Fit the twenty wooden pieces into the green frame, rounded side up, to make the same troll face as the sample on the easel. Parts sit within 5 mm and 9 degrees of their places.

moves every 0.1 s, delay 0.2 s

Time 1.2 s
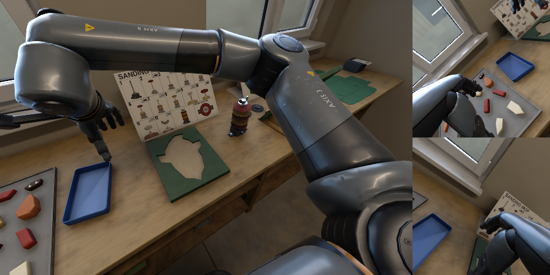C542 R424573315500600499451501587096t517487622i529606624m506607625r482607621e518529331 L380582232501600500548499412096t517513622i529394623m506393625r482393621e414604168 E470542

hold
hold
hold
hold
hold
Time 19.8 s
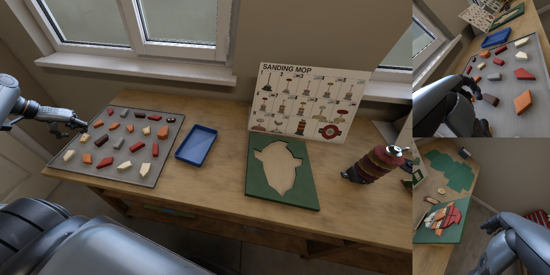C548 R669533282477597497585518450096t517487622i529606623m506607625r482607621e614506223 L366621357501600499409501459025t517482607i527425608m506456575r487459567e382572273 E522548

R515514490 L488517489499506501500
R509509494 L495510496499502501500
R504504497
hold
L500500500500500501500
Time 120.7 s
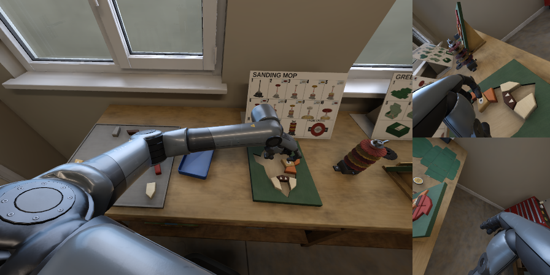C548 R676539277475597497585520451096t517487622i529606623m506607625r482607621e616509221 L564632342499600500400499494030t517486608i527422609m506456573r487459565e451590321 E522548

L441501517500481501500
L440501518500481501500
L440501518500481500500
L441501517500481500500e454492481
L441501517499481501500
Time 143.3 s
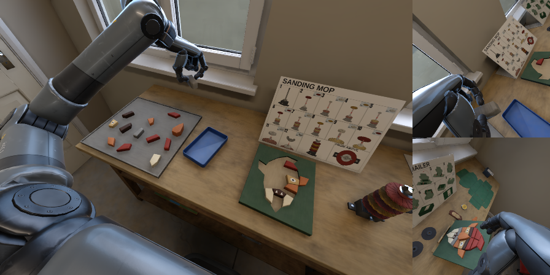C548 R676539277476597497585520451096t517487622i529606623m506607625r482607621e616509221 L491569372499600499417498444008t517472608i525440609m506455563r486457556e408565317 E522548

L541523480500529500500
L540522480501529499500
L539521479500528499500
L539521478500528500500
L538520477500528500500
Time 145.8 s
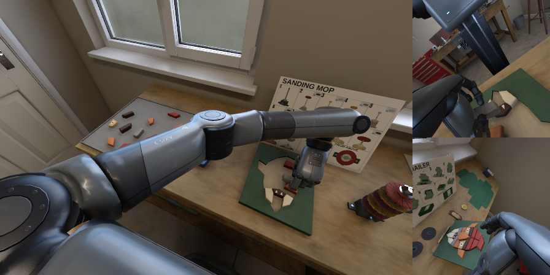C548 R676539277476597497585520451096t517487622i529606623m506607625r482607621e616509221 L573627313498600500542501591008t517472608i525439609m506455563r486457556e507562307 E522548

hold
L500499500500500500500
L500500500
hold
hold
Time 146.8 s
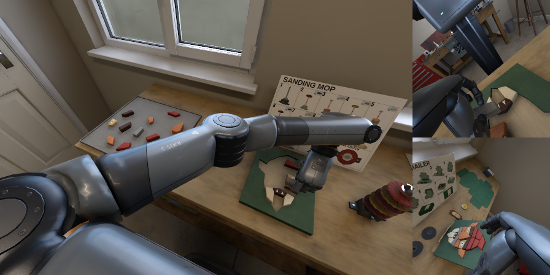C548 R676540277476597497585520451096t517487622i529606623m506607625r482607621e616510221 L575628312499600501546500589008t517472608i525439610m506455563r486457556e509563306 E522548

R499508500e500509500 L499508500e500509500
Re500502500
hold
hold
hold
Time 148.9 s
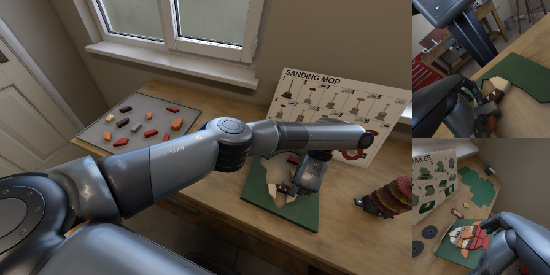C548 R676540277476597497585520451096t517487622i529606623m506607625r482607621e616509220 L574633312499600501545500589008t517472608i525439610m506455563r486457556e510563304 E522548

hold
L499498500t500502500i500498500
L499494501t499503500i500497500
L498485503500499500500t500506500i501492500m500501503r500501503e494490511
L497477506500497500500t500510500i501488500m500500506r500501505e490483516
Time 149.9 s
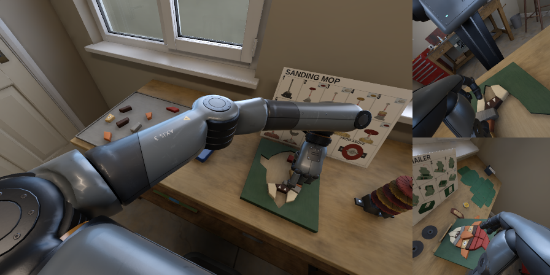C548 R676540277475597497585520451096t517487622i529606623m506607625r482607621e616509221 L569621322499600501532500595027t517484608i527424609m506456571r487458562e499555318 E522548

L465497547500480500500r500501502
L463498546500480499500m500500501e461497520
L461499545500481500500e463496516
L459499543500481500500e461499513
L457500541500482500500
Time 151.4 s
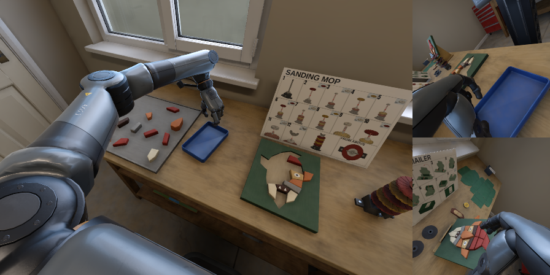C548 R676540277476597497585520451096t517487622i529606623m506607625r482607621e616509220 L500619384499600501436499577027t517483608i527424609m506456575r487460567e441553333 E522548

hold
hold
hold
hold
hold
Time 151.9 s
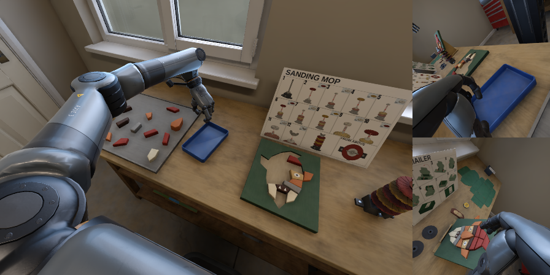C548 R676540277476597497585520451096t517487622i529606623m506607625r482607621e616509221 L495619387499600500432499573027t517483608i527424609m506456575r487460567e439553333 E522548

Le499508499
Le497519497
L499500500e498521497
Le500520497
L499499500e501520496
L499500500e504523495
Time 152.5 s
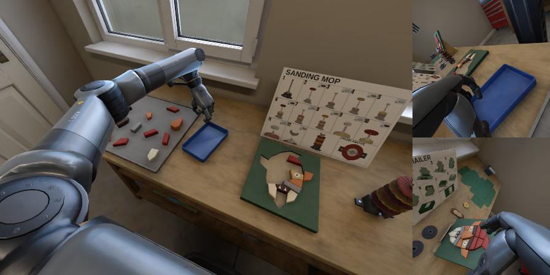C548 R676539277476597497585520451096t517487622i529606623m506607625r482607621e616509221 L495619387499600500432499573027t517483608i527424609m506456575r487460567e438561332 E522548

Le506522495
Le508521495
Le510520495
Le512519495
L499501500500499501500e511515496
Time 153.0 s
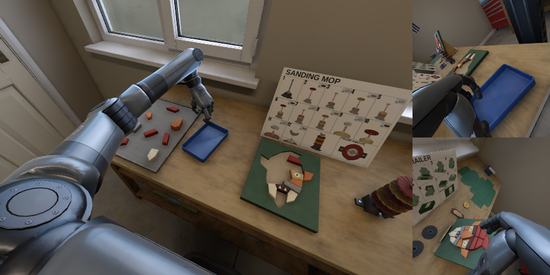C548 R676539277476597497585520451096t517487622i529606623m506607625r482607621e616509221 L495619387499600500432499573027t517483608i527424609m506456575r487460567e442573329 E522548

Le506508497
hold
hold
L497499501
L492499503500498500500e492496499
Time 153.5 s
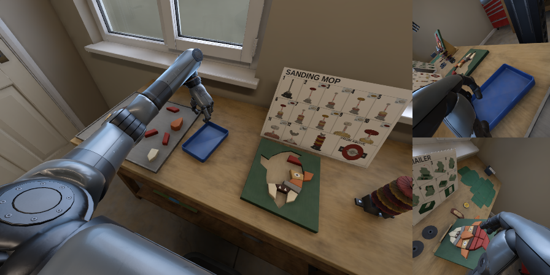C548 R676539277476597497585520451096t517487622i529606623m506607625r482607621e616509221 L495619387498600500431499573027t517483608i527424609m506456575r487460567e445577328 E522548

L479500506500493499500e480495499
L465501510500490499500e474496497
L453501513500487500500
L446501514499484500500
L443500512499483499500
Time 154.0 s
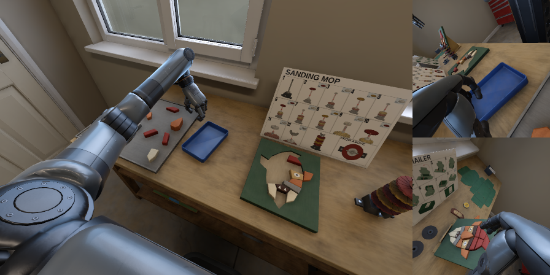C548 R676539277475597497585520451096t517487622i529606623m506607625r482607621e616509221 L484619390499600500424499565027t517483608i527424609m506456575r487460567e435575327 E522548

L442500510500483500500
L441500507500483500500
L441501504500483500500
L442501501500482500500
L442501499500482500500
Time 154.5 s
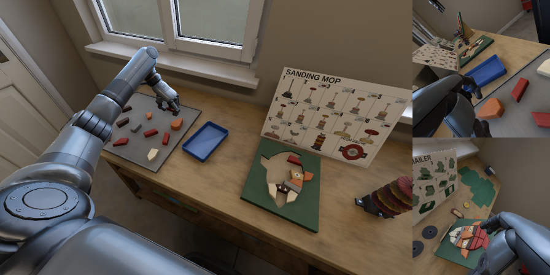C548 R676539277475597497585520451096t517487622i529606623m506607625r482607621e616509221 L452619396499600499407500537027t517483608i527424609m506456575r487460567e419574321 E522548

L442501496499482500500
L443501492499481500500
L443501488500480501500e467495473
L445501484500480501500
L447502480500480500500
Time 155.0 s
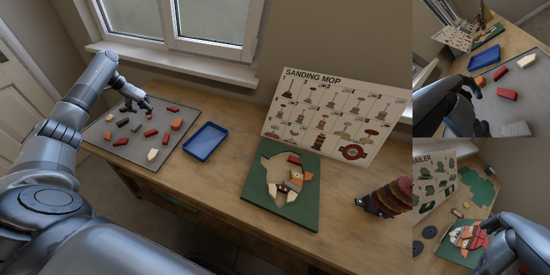C548 R676539277475597497585520451096t517487622i529606623m506607625r482607621e616509221 L421620393500600498400500502027t517483608i527424609m506456575r487460567e403573310 E522548

L450504476500480500500e472503462
L456508473500480500500e473503459
L462514473500482500500e478504460
L473519479500487500500
L484522486499492500500
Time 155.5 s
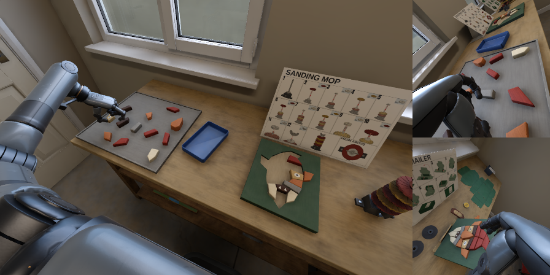C548 R676539277475597497585520451096t517487622i529606623m506607625r482607621e616509221 L394623381500600498406499465027t517483608i527424609m506456575r487460567e388573289 E522548

L493517493499496500500
L498510498
L500504500
L501501500
hold
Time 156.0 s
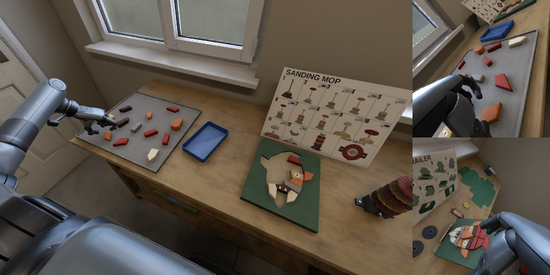C548 R676539277476597497585520451096t517487622i529606623m506607625r482607621e616509220 L388631376500600498411499455027t517483608i527424609m506456575r487460567e387576285 E522548

hold
L500508500t500497500i500503500
L499515500500499500500t500495500i500505500
L499517500i500505500
L500514500t500496500i500505500
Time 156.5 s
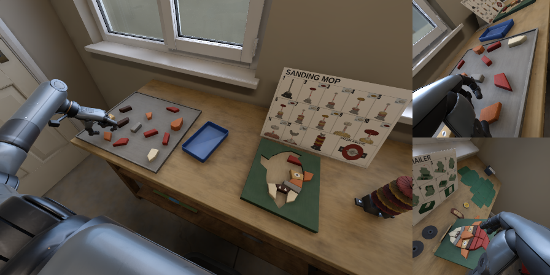C548 R676539277476597497585520451096t517487622i529606623m506607625r482607621e616509221 L388633376500600498411499455025t517482608i527425609m506456575r487460567e388578285 E522548

L500508500i500505500
Li500505500
Lt500498500i500505500
Lt500497500i500505500
Lt500499500i500501500
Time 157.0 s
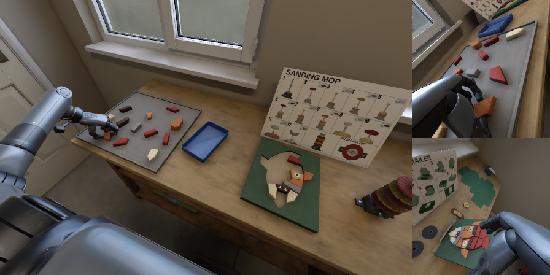C548 R676539277476597497585520451096t517487622i529606623m506607625r482607621e616509221 L388638376500600498411499454016t517477608i526433609m506456575r487460567e389579285 E522548

Lt500499499i500502498m500500499r500500499
Lt501497498i500504497m500500497r500500497
Lt501496498i500505497
Lt500495498i499506498m500500497r500500497
Lt500496499m500500497r500500497
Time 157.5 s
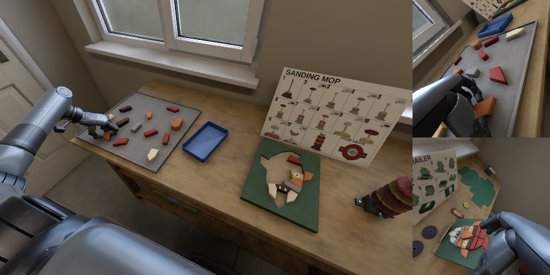C548 R676539277476597497585520451096t517487622i529606623m506607625r482607621e616509221 L388638376500600498411499454013t518475607i526435609m506456572r487460564e389579285 E522548

Lm500500497r500500497
L500498500m500500497r500500497
L500494500
L501483500m500500497r500499497
L505473499
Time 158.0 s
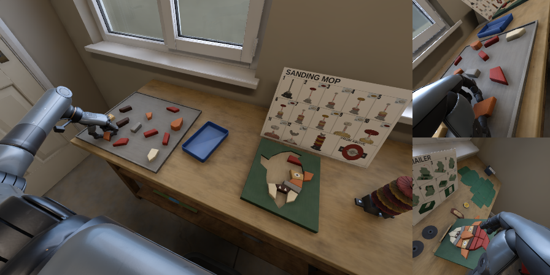C548 R676539277476597497585520451096t517487622i529606623m506607625r482607621e616509221 L388637376500600498411499454013t517474607i526434609m506456568r487460560e388579285 E522548

L516468496500502501500
L528470494500503501500m500500497r500499498e491488488
L543479491500505500500
L555489489500506499500
L561496488500506499500
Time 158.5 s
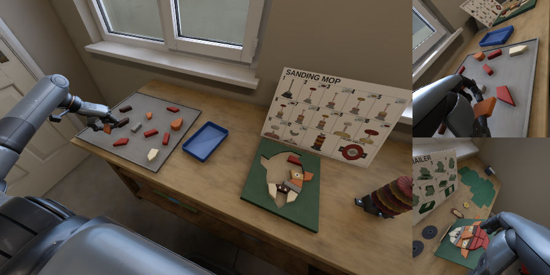C548 R676539277476597497585520451096t517487622i529606623m506607625r482607621e616509221 L400623374499600498409498458013t517474607i526434609m506456564r487458557e384574280 E522548

L562499488500507500500
L562500488500507500500e501501501
L562500487500507499500e501499504
L562500487500507499500e503502508
L563500488500506499500
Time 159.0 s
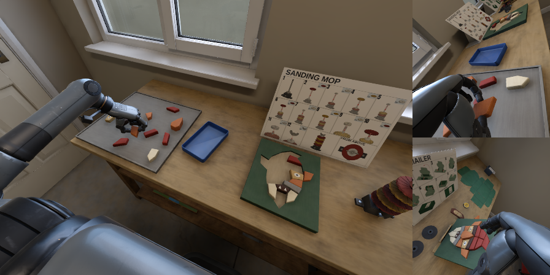C548 R676539277476597497585520451096t517487622i529606623m506607625r482607621e616509221 L433622367498600498405498470013t517474607i526434609m506456564r487458556e384575279 E522548

L563499488501506499500
L562499488501507499500
L562500488500507499500
L562500488500506500500
L562500488500506499500
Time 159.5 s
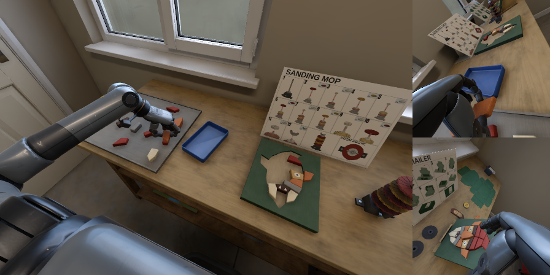C548 R676539277476597497585520451096t517487622i529606623m506607625r482607621e616509221 L467622360498600499402498482013t517474607i526434609m506456564r487458556e390577289 E522548

L562500488500507499500
L562500488501507499500
L563499488501506499500
L563499488500506499500
L563500488500507500500
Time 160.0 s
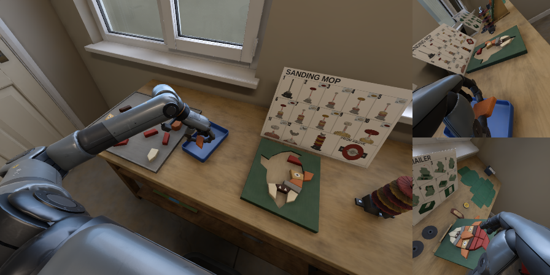C548 R676539277476597497585520451096t517487622i529606623m506607625r482607621e616509221 L501622353498600499400498494013t517474607i526434609m506456564r487458556e405585305 E522548

L562500489500507500500
L562500488500506499500
L563501488500506499500
L562503488501506499500
L558508489501506499500
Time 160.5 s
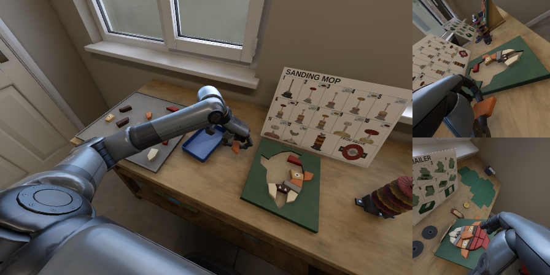C548 R676539277476597497585520451096t517487622i529606623m506607625r482607621e616509221 L535622346498600499400498507013t517474607i526434609m506456564r487458556e431590318 E522548

L551514490500505499500
L535522493500504499500
L519526497
L507521500
L501512501
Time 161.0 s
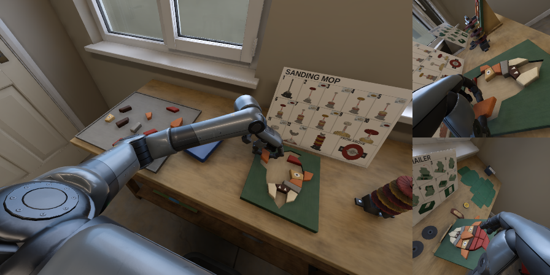C548 R676539277476597497585520451096t517487622i529606623m506607625r482607621e616509221 L557631341498600499401498515013t517474607i526434609m506456564r487458556e451593320 E522548

L500505500
hold
L500500500
hold
hold
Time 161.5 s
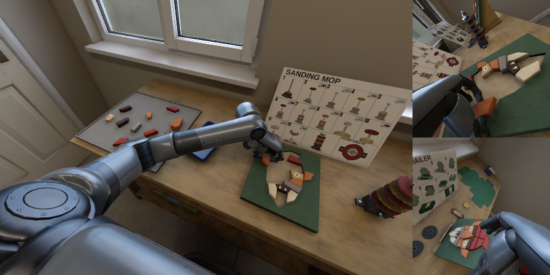C548 R676539277476597497585520451096t517487622i529606623m506607625r482607621e616509221 L558634341499600500401499515013t517474607i526434609m506456564r487458556e451594319 E522548

L500502499500499500500
L502503498499497500500
L502504498
L500505499
L498505501
L498504503500501500500
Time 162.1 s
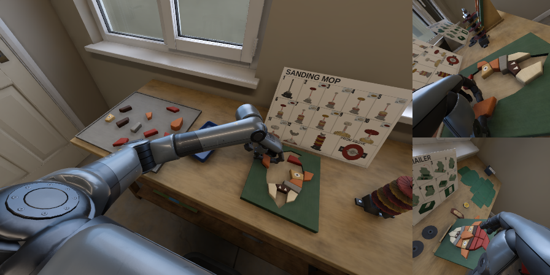C548 R676539277476597497585520451096t517487622i529606623m506607625r482607621e616509221 L558636340499600499401499512013t517474607i526434609m506456564r487458556e451595318 E522548

L498503503
hold
hold
hold
hold
Lt501498499i500504498m500499500r500499500
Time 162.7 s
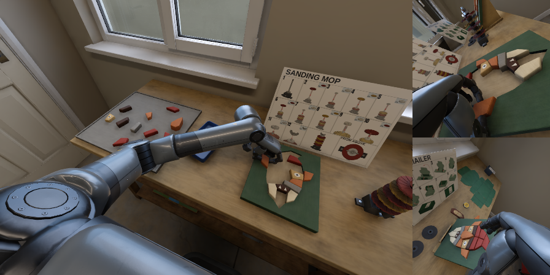C548 R676539277476597497585520451096t517487622i529606623m506607625r482607621e616509221 L558637341499600499401499513012t517474607i526434609m506456564r487458556e451595318 E522548

L500501500t500499500i500501500m500499500r500499500
Lt500501500i500499500m500501500r500501500
Lt500502500i500499500m500501500r500501500
L500498500t500503501i500498500
L499493500t500504501i500498500
L498482500t500508500i501492499m500500503r500501503
L495473500500498500500t500510501i501490499m500500506r500501505
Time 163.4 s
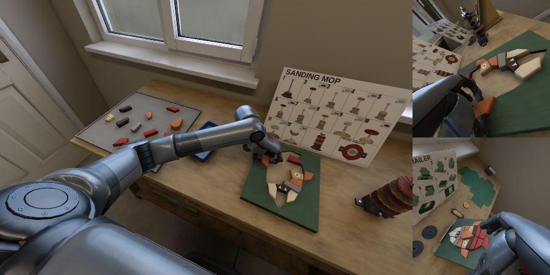C548 R676539277476597497585520451096t517487622i529606623m506607625r482607621e616509221 L558636341498600499401499513016t517476607i526432610m506456564r487458556e451594318 E522548

L485468501500493500500t500507501m500501507r500502506
L472468504500488500500m500500506r500501506
L459475507500482500500m500500505r500500505
L450484509500478500500m500499504
L445492511499476500500e454505481
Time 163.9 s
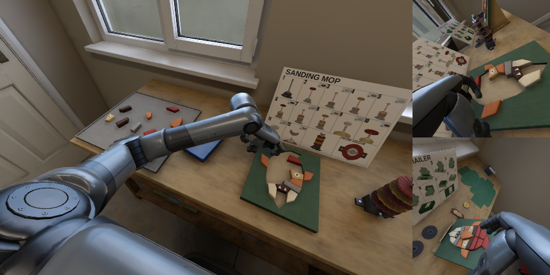C548 R676539277475597497585520451096t517487622i529606623m506607625r482607621e616509221 L549622343499600499400499500030t517486609i527422609m506457571r487460564e439592319 E522548

L444496512499476501500r500500501e455504477
L443498513500476501500
L443498514500476501500
L442499514500477501500
L441500514500477501500
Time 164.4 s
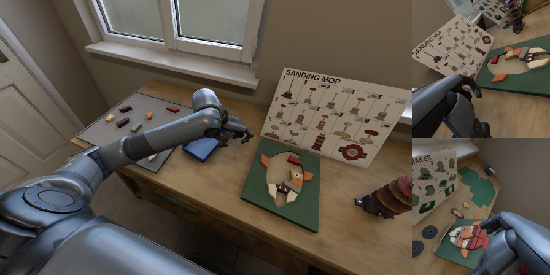C548 R676540277475597497585520451096t517487622i529606623m506607625r482607621e616509221 L519618349500600499410499456030t517486609i527421609m506456575r487460566e415594307 E522548

L441500514499477501500
L441500515499478501500
L441501515500478501500
L440501514500478501500
L439501513500478500500
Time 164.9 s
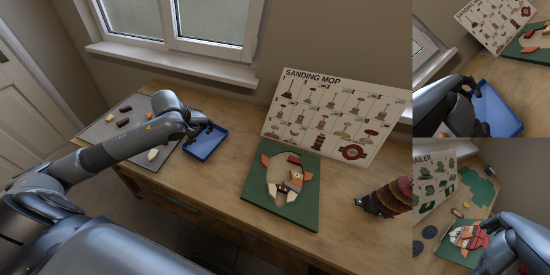C548 R676539277475597497585520451096t517487622i529606623m506607625r482607621e616509221 L488617357500600498436498423030t517486609i527421609m506456575r487460566e397589290 E522548

L438501512500479501500
L438502511500479501500
L437503511500479501500
L437503509500479501500
L437503507500479501500
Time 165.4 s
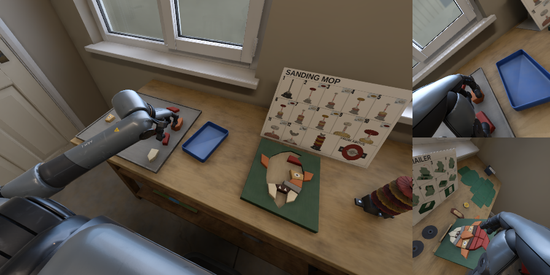C548 R676539277475597497585520451096t517487622i529606623m506607625r482607621e616509221 L455618364500600499472499404030t517486609i527421609m506456575r487460566e389588273 E522548

L437505505500478501500
L437507504499478501500
L440513502499479501500
L445519501500481500500
L458524500500485500500
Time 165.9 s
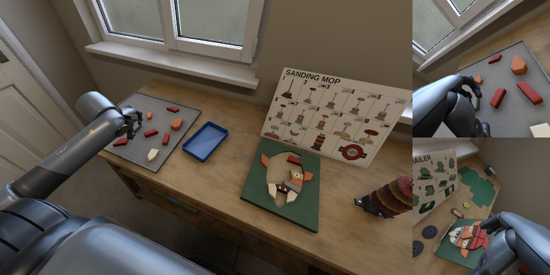C548 R676539277475597497585520451096t517487622i529606623m506607625r482607621e616509221 L422620367500600498511498401030t517486609i527421609m506456575r487460566e388590262 E522548

L473526499500490501500
L487521499500495501500
L496512500e500500498
L499505500
hold
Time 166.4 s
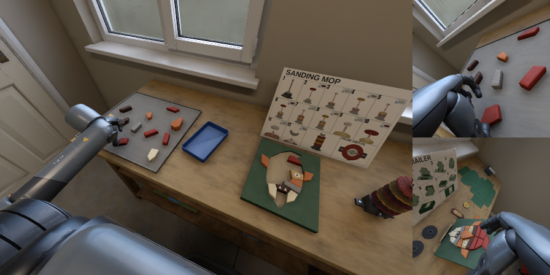C548 R676539277476597497585520451096t517487622i529606623m506607625r482607621e616509221 L406631367500600498530498405030t517486609i527421609m506456575r487460566e389593258 E522548

hold
hold
L501507500t500496499i499506500
L501515500
L500517500t500496499
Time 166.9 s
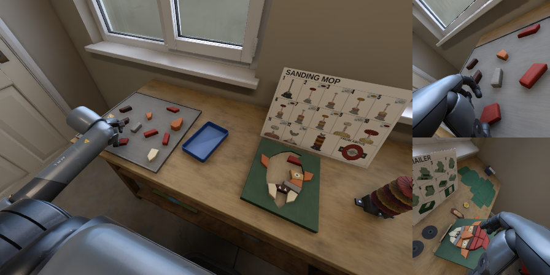C548 R676540277476597497585520451096t517487622i529606623m506607625r482607621e616509221 L406633367500600498530498405030t517485609i527422609m506456575r487460566e389593257 E522548

L499514500t500496500i499505500
L500508500t500496500i499505500
L500503500
Lt500497500i499505500
L500500500t500501500i500502500
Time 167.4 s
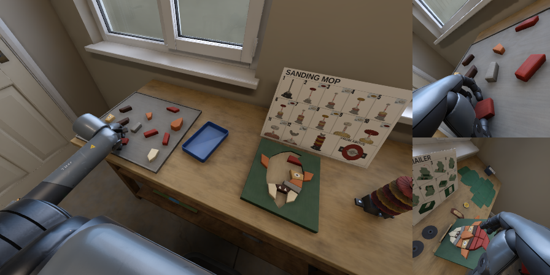C548 R676540277476597497585520451096t517487622i529606623m506607625r482607621e616509221 L406639367500600498530498405019t517479608i526431609m506456575r487460566e391595257 E522548

L500500500t500500499i500502499
Lt501497499i500503498m500500497r500500498
Lt501495498i500504498r500500497
Lt501494499i500505499m500500497
Lm500500497r500500497
Lt500496499i499506498m500500497r500500497
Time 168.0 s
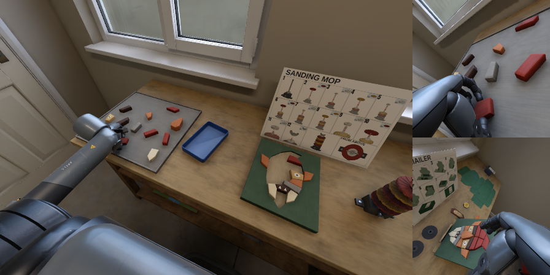C548 R676539277476597497585520451096t517487622i529606623m506607625r482607621e616509221 L406639367500600498530498405017t517477607i526432609m506456572r487460564e391595257 E522548

Lm500500497
L500498500m500500497r500500497
L500494500t501497499m500500497
L501484500m500500497r500499497
L504474500m500500497
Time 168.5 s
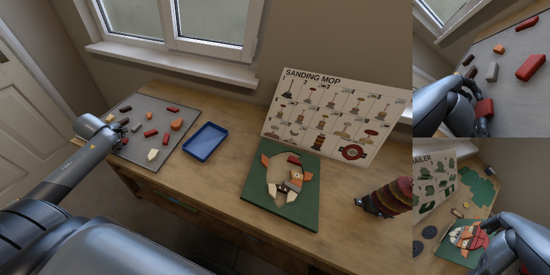C548 R676539277476597497585520451096t517487622i529606623m506607625r482607621e616509221 L406637367500600498530498405016t517477608i526432609m506456567r487460560e390594257 E522548

L514469498500501500500
L526470497500503500500m500499498r500499499
L541478496500504501500t500498499e498496513
L554488495500505500500r500499499e500499517
L560494494500506500500
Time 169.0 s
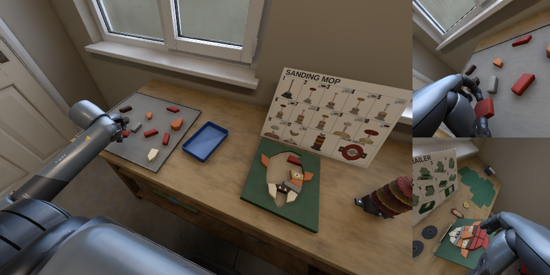C548 R676539277476597497585520451096t517487622i529606623m506607625r482607621e616509221 L418624366499600499526499404017t517477608i526432609m506455564r487458557e389592261 E522548

L561498494500507500500
L562499494500507500500
L562500493500506499500
L562500493500506499500
L562500494500507500500
